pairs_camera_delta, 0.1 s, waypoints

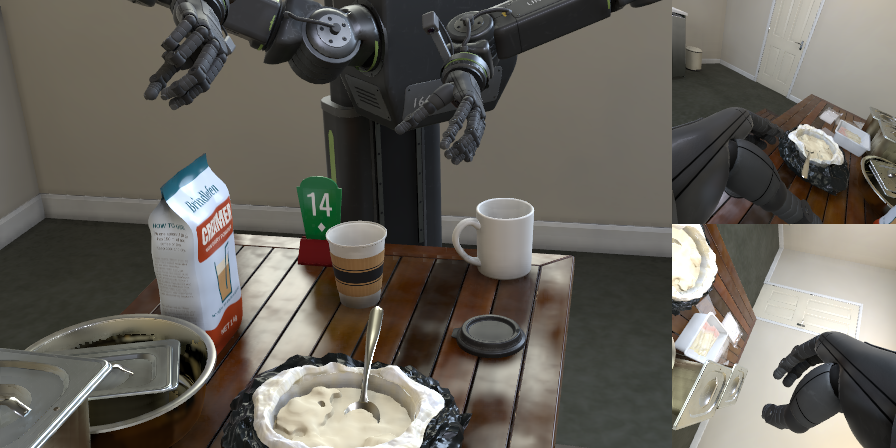R -180 -137 946, -58 75 -32, 66 20 -72, 27, tips 13 19 104, 20 59 106, 5 59 105, -9 33 55, -18 33 50. L 113 -112 1151, -70 69 -19, -52 -30 80, 81, tips 13 10 103, 18 -89 104, 3 -90 105, -11 -90 102, -24 -88 86. Camera 597, -6 -91 -40

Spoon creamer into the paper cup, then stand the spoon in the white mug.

R: position x=+7 y=-1 z=-16 rotation rx=-4.2 ry=-6.8 rz=+5.0 grip=-1 thumb thumb_x=+0 thumb_y=+0 thumb_z=+0 index index_x=+0 index_y=+0 index_z=+0 middle middle_x=+0 middle_y=-1 middle_z=+0 ring ring_x=+0 ring_y=+0 ring_z=+0 little little_x=+0 little_y=+0 little_z=+0 | L: position x=-32 y=+22 z=+19 rotation rx=-4.2 ry=-3.5 rz=+7.3
